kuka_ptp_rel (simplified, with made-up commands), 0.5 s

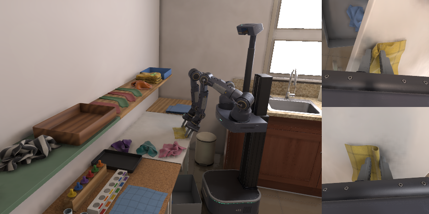R joints -15 72 -28 120 -6 -35 -77, 439 -199 764, 46 0 -89, -89 0 -46, 18. L joints -41 80 -14 106 47 -25 -102, 439 -10 763, 47 0 -88, 88 0 47, 18. Torso joints 592. Base. Camera 808 1821 1670, -7 -94 -33, -100 7 1

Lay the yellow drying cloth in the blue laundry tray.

R: PTP_REL {A1 -0.66, A2 -1.67, A3 -0.27, A4 1.97, A5 -0.20, A6 -0.12, A7 -0.08}
R: GRIP(23.7)
L: PTP_REL {A1 -1.18, A2 -1.72, A3 -0.13, A4 1.98, A5 0.62, A6 0.16, A7 0.09}
L: GRIP(23.6)
